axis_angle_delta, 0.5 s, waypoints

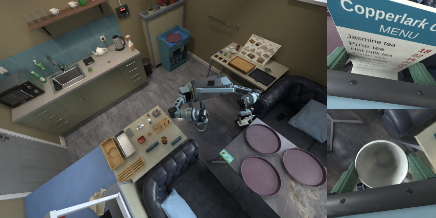R 527 -217 1031, 24 0 -97, 2 -100 1, 86. L 585 230 1040, 82 0 -58, 0 -100 0, 100. Base. Camera 906 -572 2222, -50 2 -86, 21 97 -10

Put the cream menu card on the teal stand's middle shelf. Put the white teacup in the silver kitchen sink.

right position: 0.0 0.0 0.1; rotation: -0.92 -0.37 -0.15 0.1; gripper: 7.7
left position: 0.0 0.1 0.0; rotation: -0.56 -0.71 -0.43 0.1; gripper: 9.5
base: -16.4 -0.8 -7.1
